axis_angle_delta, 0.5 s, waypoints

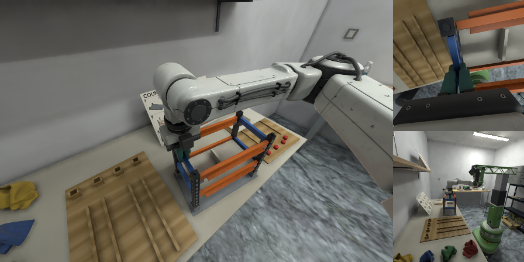R 736 25 248, 0 0 -100, -14 -99 0, 11. Base. Head -37 43. Camera 508 145 589, 58 -44 -68, -60 -80 0

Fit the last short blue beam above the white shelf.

position: 0.1 0.0 -1.1; gripper: 0.0
base: 0.0 0.0 0.0
head: 0.0 -0.1
